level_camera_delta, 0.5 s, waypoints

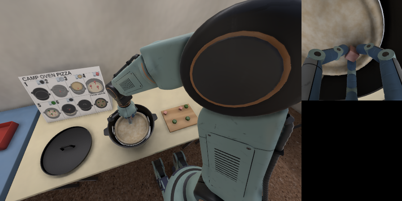R -121 526 277, 0 100 1, -30 -1 95, 20, tips 0 -16 146, 15 9 147, -18 10 146. Base. Camera 619, 0 79 61, 100 0 0

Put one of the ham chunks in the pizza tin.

R500509500500500501485t500501500i498500499m502500500 B500500500
